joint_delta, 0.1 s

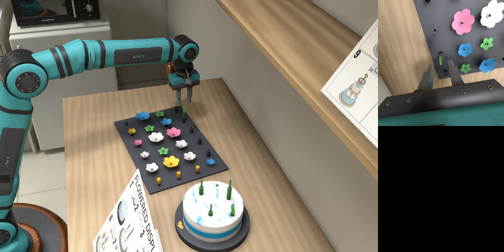R joints -26 18 82 0 80 -84, 761 340 113, 0 0 -100, -94 -34 0, 32. Camera 670 -948 982, 7 79 -61, 100 -8 1

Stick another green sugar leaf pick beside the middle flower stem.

R500501504500495500497
